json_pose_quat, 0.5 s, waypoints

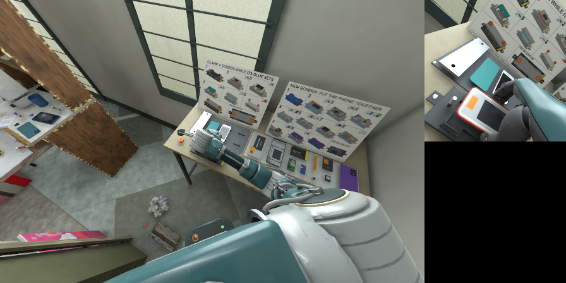R 488 -132 64, 0 1 -100, 76 -65 0, 53, tips 15 11 124, 24 79 125, 6 79 125, -10 42 56, -22 42 51. Base. Head -18 57. Camera 119 -25 691, 51 -17 -84, -32 -95 0
{"arm": {"position": [0.488, -0.132, 0.064], "rotation": [0.002, -0.909, -0.417, -0.002], "gripper": 0.053, "thumb": [0.015, 0.011, 0.124], "index": [0.024, 0.079, 0.125], "middle": [0.006, 0.079, 0.125], "ring": [-0.010, 0.042, 0.056], "little": [-0.022, 0.042, 0.051]}, "base": [0.000, 0.000, 0.000], "head": [-0.321, 1.000]}

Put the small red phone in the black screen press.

{"arm": {"position": [0.479, -0.123, 0.052], "rotation": [-0.001, -0.919, -0.394, 0.002], "gripper": 0.039, "thumb": [0.016, 0.029, 0.122], "index": [0.023, 0.070, 0.124], "middle": [0.006, 0.070, 0.123]}}
